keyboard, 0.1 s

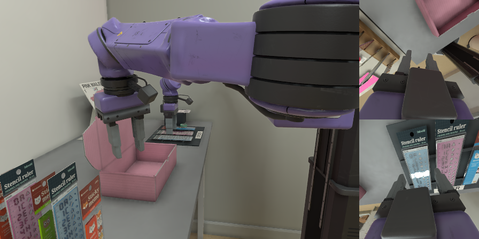R -39 299 1074, 1 100 0, 18 0 98, 77. L -110 176 491, 3 99 14, 83 -10 54, 40. Base. Camera 358, 0 23 97, 100 1 0

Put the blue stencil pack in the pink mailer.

R> f8
